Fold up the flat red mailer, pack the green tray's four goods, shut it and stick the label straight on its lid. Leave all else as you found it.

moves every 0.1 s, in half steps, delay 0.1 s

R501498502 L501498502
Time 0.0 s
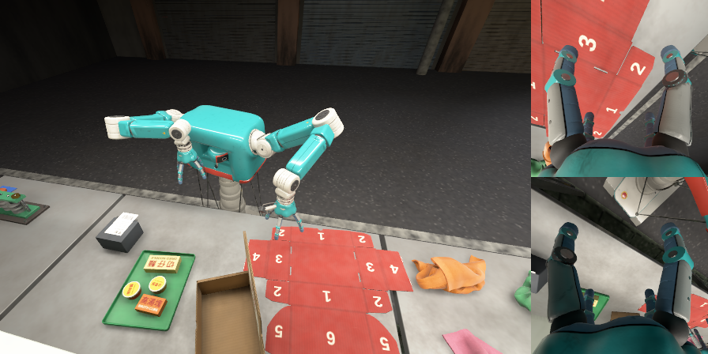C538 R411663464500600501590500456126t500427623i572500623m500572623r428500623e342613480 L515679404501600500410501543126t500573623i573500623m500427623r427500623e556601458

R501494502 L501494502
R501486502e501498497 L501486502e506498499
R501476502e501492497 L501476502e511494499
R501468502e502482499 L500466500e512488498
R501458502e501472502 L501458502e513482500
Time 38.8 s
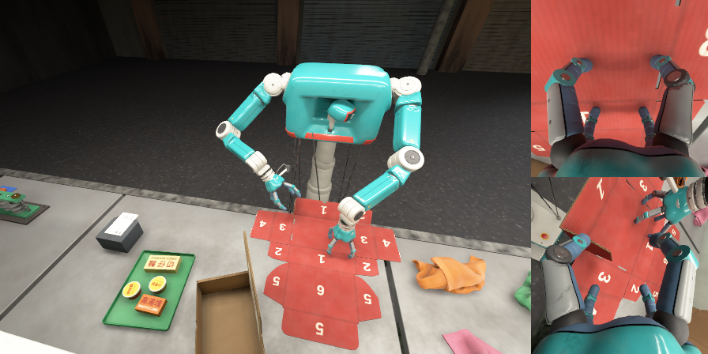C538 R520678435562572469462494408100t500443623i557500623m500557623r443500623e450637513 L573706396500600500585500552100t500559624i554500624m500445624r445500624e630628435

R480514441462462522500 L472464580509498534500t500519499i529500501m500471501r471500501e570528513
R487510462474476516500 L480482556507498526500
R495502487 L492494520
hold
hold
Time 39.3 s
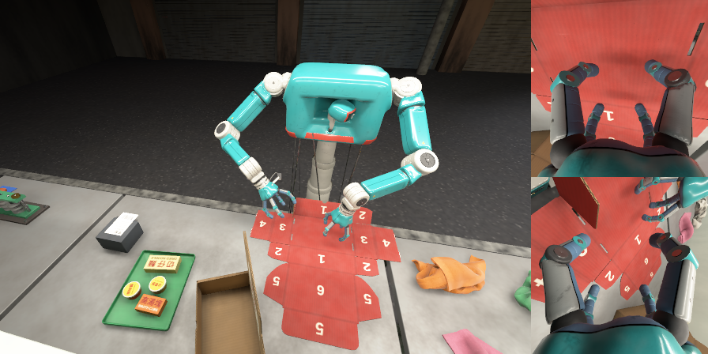C538 R512679422559573467490465407100t500443623i557500623m500557623r443500623e451635505 L567697409480598504583515554090t500554624i549500624m500451624r450500624e643631436

R501496502
R498498496496496502500 L497494511500500504500m500499500r499500500
R495502487489490506500 L489490531502500512500
R489506472479480511500 L483492550502500521500
R485512454469470519500 L480498560502498526500
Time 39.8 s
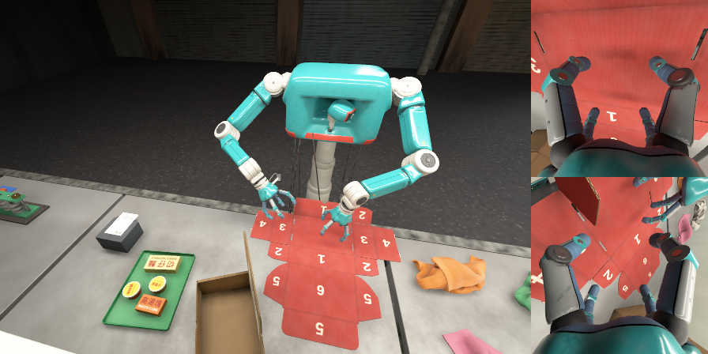C538 R512679421559573466494462408100t500443623i557500623m500557623r443500623e451635504 L566697412476597505582518554100t500557623i556500623m500443623r443500623e645633437

R480518441463464524500 L482510555499498523500
R478518437460462523500 L490524532491500514500
R475518436459460524500 L498532513483500507500
R475518436459460524500 L501530506476500506500
R480524441462464522500 L501520506478500505500
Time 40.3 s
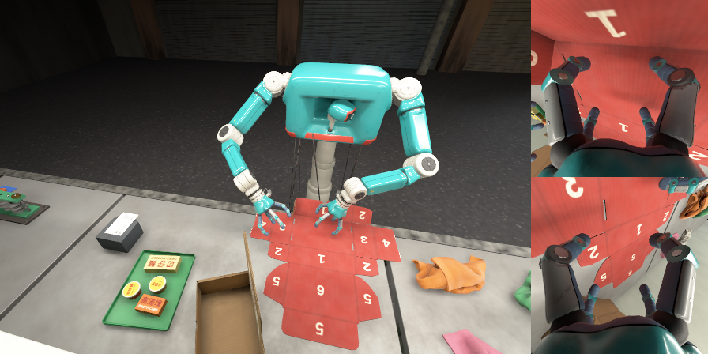C538 R506684405557572461532437429100t500443623i557500623m500557623r443500623e457634494 L562701422460592500578534553100t500557623i556500623m500443623r443500623e651640444

R484536448468470521500
R490546460477478517500 L503514501
R498552479489488508500 Lt500499501
R503544494
R502520499498500501500
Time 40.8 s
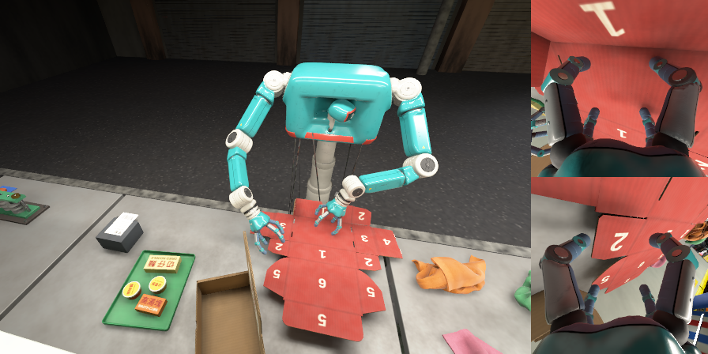C538 R503695393557571458556429457100t500443623i557500623m500557623r443500623e468636484 L562702423459591492578539549101t500557623i556500623m500443623r443500623e653642446

Lt500499501
Lr500500501
Lt500499501
hold
hold
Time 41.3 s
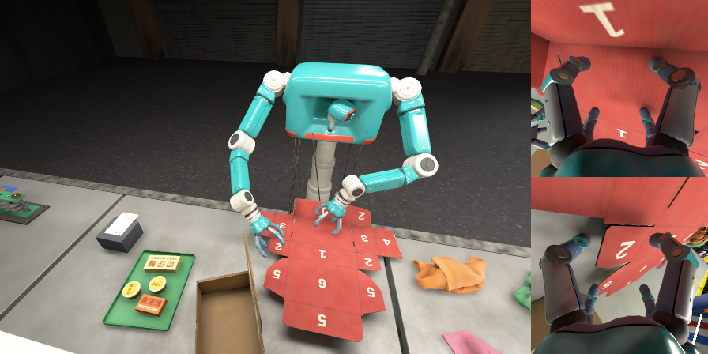C538 R503697393557571457556429458100t500443623i557500623m500557623r443500623e470636484 L562702423460591492578539549100t500557623i556500623m500443623r443500623e652642446

hold
hold
R520498494
R537494489498500501500 Lt500499501
R537480494490500503500
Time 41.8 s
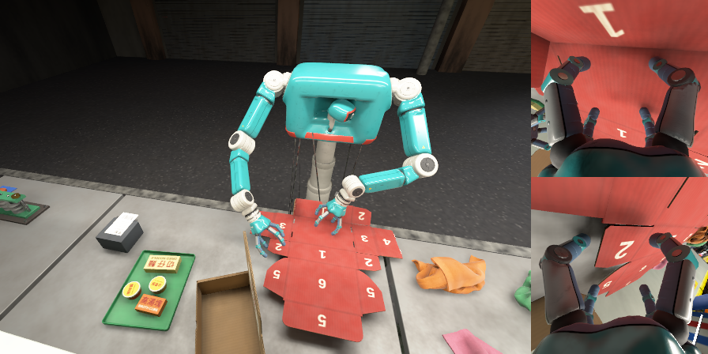C538 R504698393557571457557429458100t500443623i557500623m500557623r443500623e470637483 L562702423460591492578539549100t500557623i556500623m500443623r443500624e652642446

R529466503481500503500
R520456512477500503500
R518452513479500502500 Lr500500499
R530460498497500499500 L502514499502500504500
R547472477519500497500t500501500 L501514497506500503500
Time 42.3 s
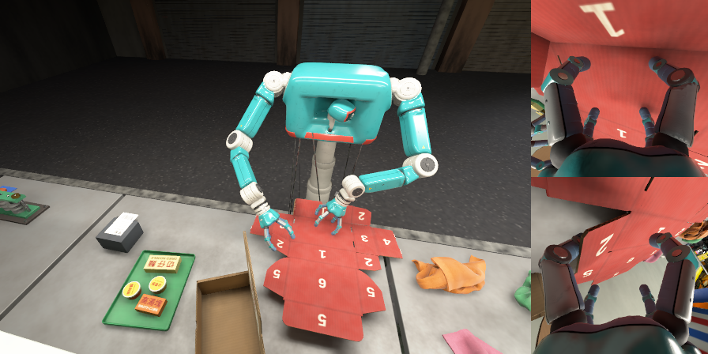C538 R512689393554565447559425469101t500443623i557500623m500557623r443500623e466638489 L562702423460591491578539549100t500557623i556500623m500443623r443500623e652642446

R559486466525500496500e541472437 L501516497510500502500
R566498470520500496500e551478442 L501516497512500501500
R567508478 L501516497512498501500r499500501
R568516482504500498500t500503500 L499516498512498501500
R559526487 L500516500512500501500r499500501
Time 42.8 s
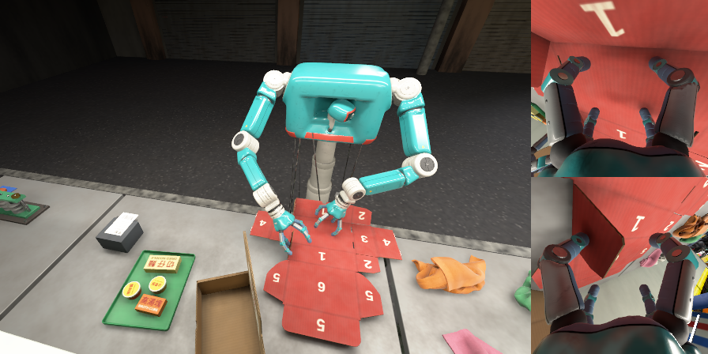C538 R525686387556571457557429458102t500442623i557500623m500557623r443500623e476634477 L562702423461592498578534552100t500557623i556500623m500443623r443500622e650640444

R547534491 L500516500511500503500
R531540495t500502501 L498516501508500502500
R520536496 L499516503506500503500
R510520497
R500500500
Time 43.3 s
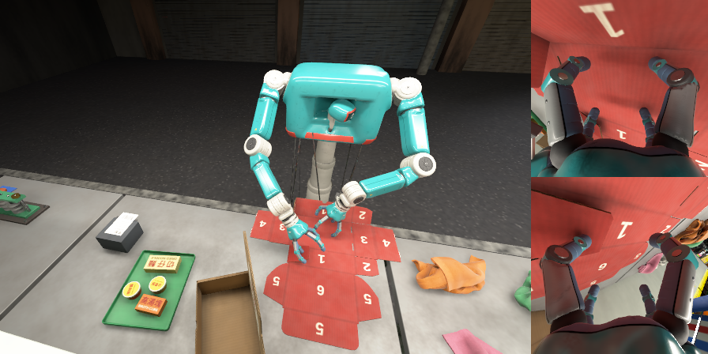C538 R539696384557571458556429458098t500445623i557500623m500557623r443500623e489635473 L562703422463593507579527555100t500557623i556500623m500443623r443500623e648639443

R483470502t500499500 L500516504502500504500r499500501
R465444507t500498500
R443442512
R429458515t500498499 Lt500499500
R422478514
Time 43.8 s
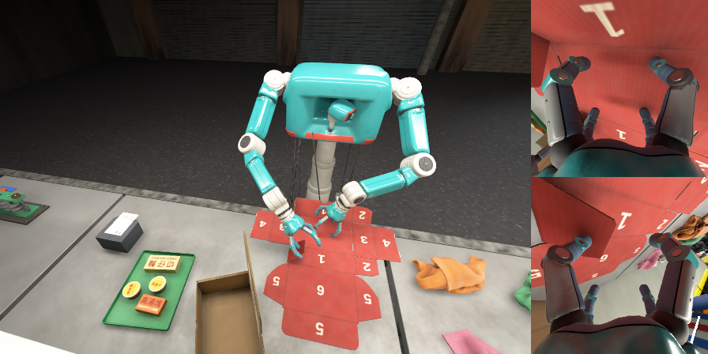C538 R532687386556571457557429458099t500444624i557500623m500557623r443500623e480634475 L562703422463593507579527555100t500557623i556500623m500443623r443500623e648639443

R428492513
R457500509
hold
hold
hold
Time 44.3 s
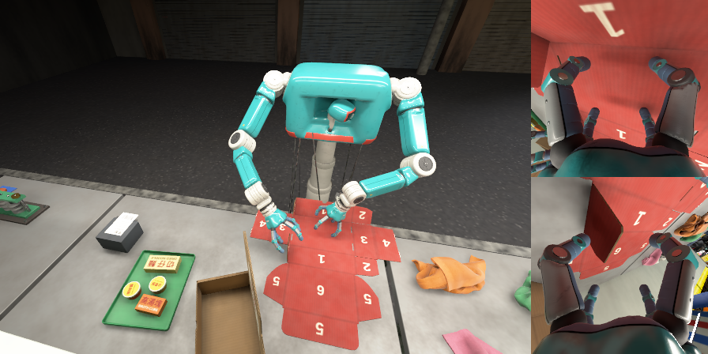C538 R518685389557570457556429458100t500443623i557500623m500557623r443500623e471634480 L562703422463593507579527555100t500557623i556500623m500443623r443500623e648639443

R499498498
hold
R499480503e487490500 L503500496t500506500i506500500m500494500r492500500
R498448505e470478502 L509474484t500507500r490500500
R502434512500490509500 L536456470498502505500r489500500
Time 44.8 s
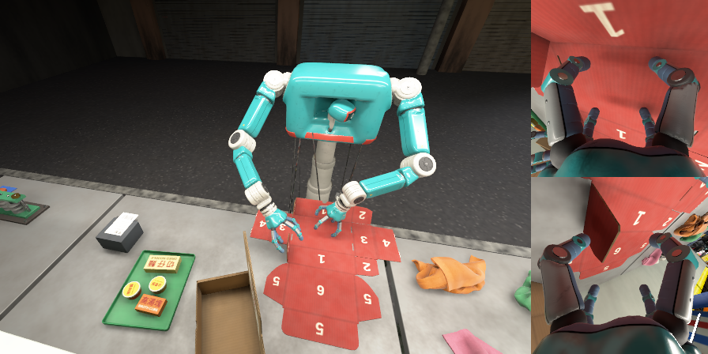C538 R518683389557570457556429458100t500443623i557500623m500557623r443500623e470633480 L562702422463593507579527555102t500557623i557500623m500442623r444500623e648639443

R517442523501470522500 L575454462491504509500t500502500r497500500
R531468529501452536500 L602466462487506509500i501500500r502500500
R540498529500440543500 L610474460487508509500
R545518528502436546500 L610474469484508508500e603466520
R545522530500436547500 L611470487482510509500
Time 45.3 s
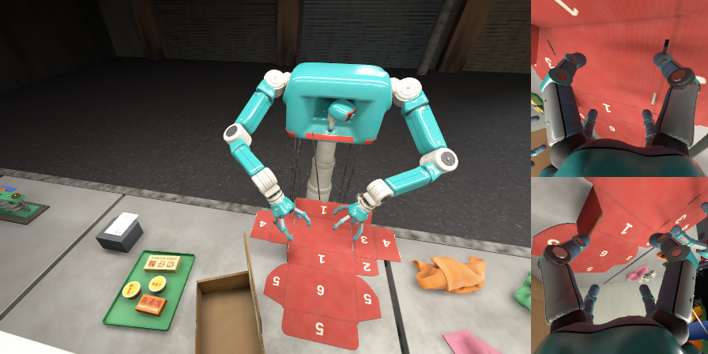C538 R523673394549583475582446480100t500443623i557500623m500557623r443500623e468623473 L582693411457590502579536549112t500563623i562500623m500438623r436500624e668633443

R546520532501436549500 L606464516479512511500
R545520533501436549500 L594460550473512514500
R543526529500438547500 L580462573473512514500
R540538529500440543500 L569468588475514513500
R532550522501456531500 L542484596481510512500
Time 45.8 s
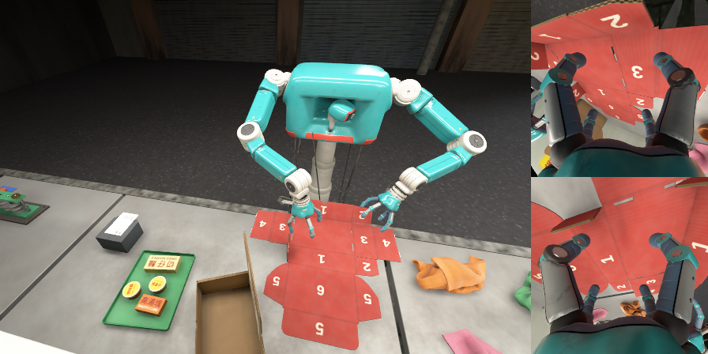C538 R534681403515599498593487535100t500443623i557500623m500557623r443500623e484615461 L609684418447584488578554531112t500563623i562500623m500438623r437500623e699623458

R515562512500478518500 L502508598490504507500
R505568504 L466526572
R500570500500498500500 L444534532
R500566500 L438536503
R500560500 L442534492
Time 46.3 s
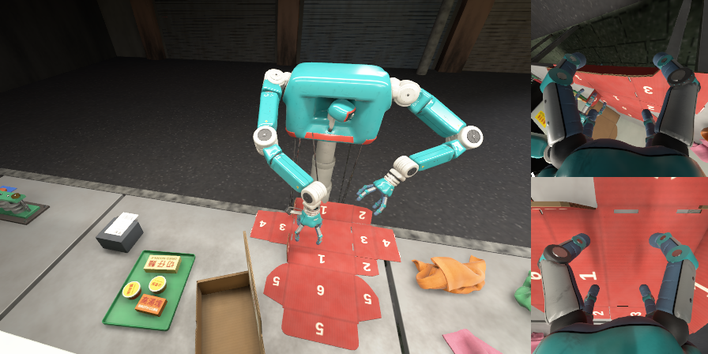C538 R538698406500600500584500555100t500443623i557500623m500557623r443500623e499621461 L607687438442580483576560522112t500563623i562500623m500438623r437500623e704628472

R500548500 L456524494
R500534500
R501520502
Ri498500501 L500498500
Ri498500502
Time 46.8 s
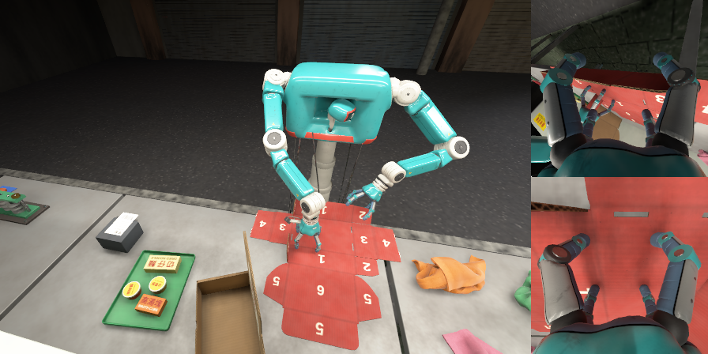C538 R538708405500600501583499555101t500443623i559500622m500557623r443500623e507624462 L598692437442580483577560522112t500563623i562500623m500438623r437500623e696636470

Rt500500501i497500502
hold
hold
R499520503497502499500i496500502r500500501
hold
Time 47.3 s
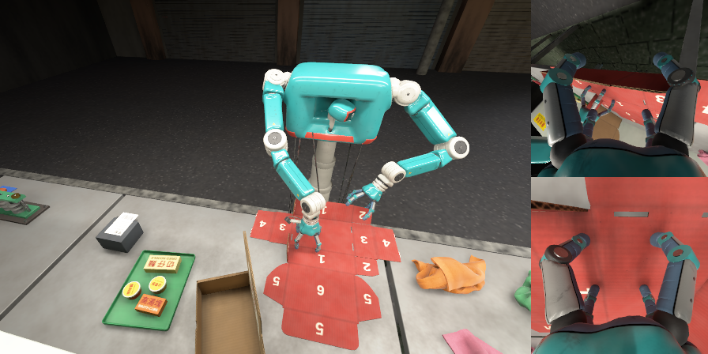C538 R538707405500600501583500555101t500443623i558500622m500557623r443500623e507624462 L598692437442580483577560522112t500563623i562500623m500438623r437500623e696636470

L500498496
Rt500501500i495500502 L500498496
Rm500499501
Ri494500502
Ri493500502 L500496496500504500500
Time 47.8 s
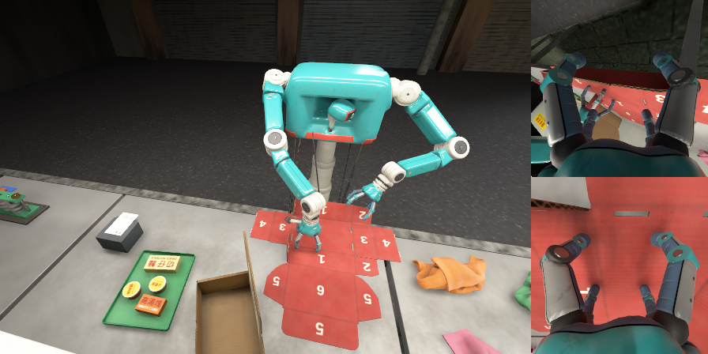C538 R539707405500600501583500555101t500443623i559500623m500557623r444500623e508624462 L598692437442580483577560522112t500563623i562500623m500438623r437500623e696636469

Rm500499501 L498480471500518500500
L496464446500530500500
Ri492500502r499500500 L475458441500534500500
L450458452500534500500
Ri491500502 L429466472500530500500t500499500
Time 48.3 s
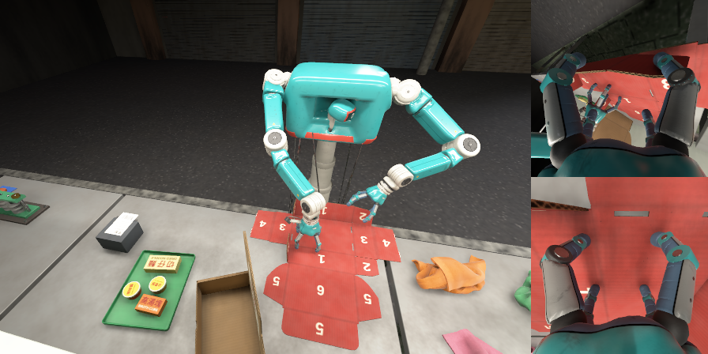C538 R539707405500600501584499555100t500444623i559500623m500557623r444500623e507624462 L596686428440580494579560508113t500564623i562500623m500438623r437500623e694628456

L419476488500522500500
L419492514500518500500t500496501
Rt500500499i490500503 L425504533500518500500t500495501
L444514548500516500500t500494501
Ri489500503r498500501 L465520553500512500500
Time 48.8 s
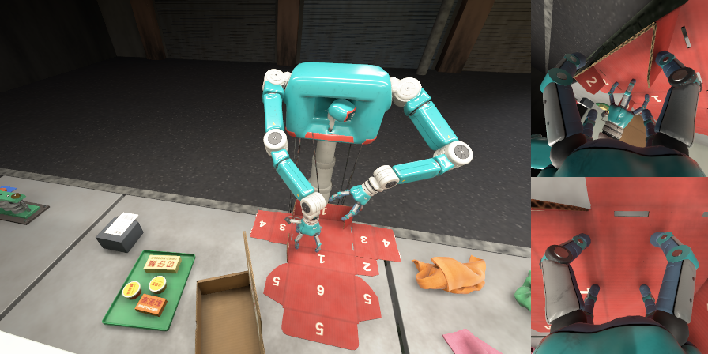C538 R538707405500600501584499555100t500444623i559500623m500557623r444500623e508624462 L576682429440580507579560490113t500565623i562500623m500438623r437500623e677630444

Ri489500502r498500500 L480524551500510500500
Rt500500501 L488522542503508501500
Ri488500502 L494512523503506501500
Ri488500501m500498500 L498502505500502500500
L500500500t500500501
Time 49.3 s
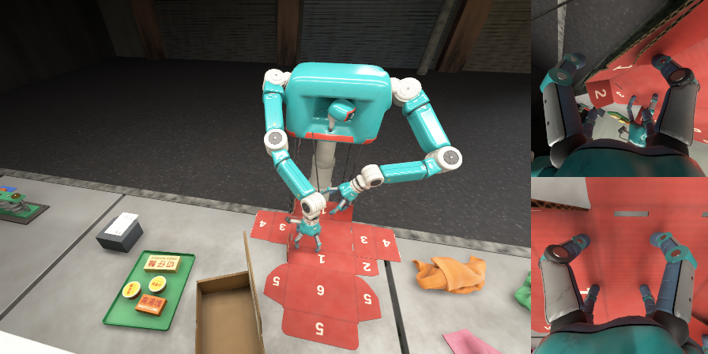C538 R538707405500600502584499555100t500443623i559500623m500557623r444500623e508624462 L570687440441580512578560484110t500561623i562500623m500438623r437500623e672635446

Ri487500501 Lt500501500
hold
L501498493
Rm500498501 L507486471500494500500t500502500
Ri486500502 L517472446500488500500
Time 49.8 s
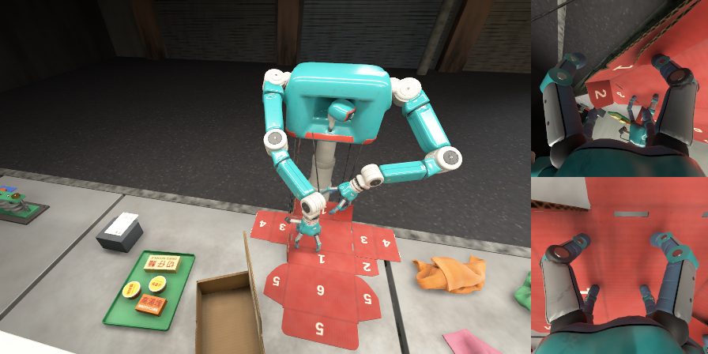C538 R538707405500600501584500555100t500443623i558500623m500557623r443500623e508624462 L570687440441580512578560483110t500561623i562500623m500438623r437500623e672635445

L532470436500484500500
L542476439500484500500
Ri485500502 L530486464
Rt500499500 L511494487
Rt500499499r498500501
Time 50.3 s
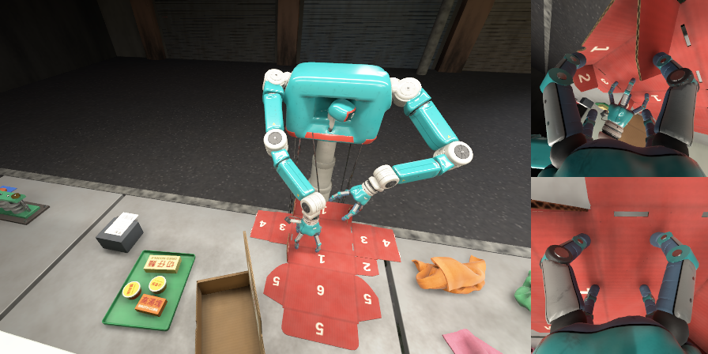C538 R538707405500600501584500555100t500443623i558500623m500557623r443500623e508624462 L578681427440580505580560492112t500563624i562500623m500438623r437500623e678629444

Ri484500502 L499500498
hold
hold
Rt500501501i483500502r498500500
L499502498
Rm500497501
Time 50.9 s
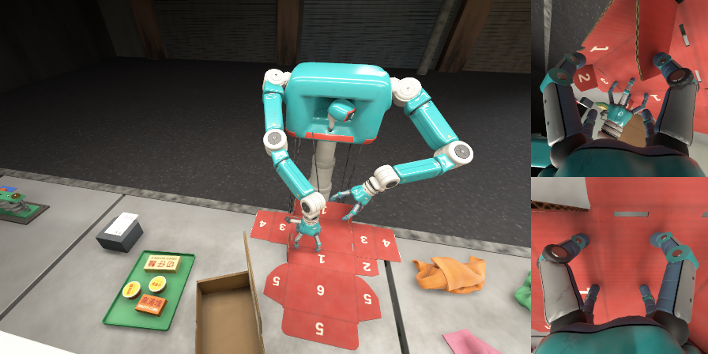C538 R538707405500600501584500555101t500443623i558500623m500557623r443500623e507624462 L578681427440580505580560492112t500563624i562500623m500438623r437500623e678628444

Ri482500502
hold
hold
Ri481500502 L533500489503492501500t500495500i495500500m500506500r504500500
L568500482503484501500
L583496486500484500500i495500500r504500500
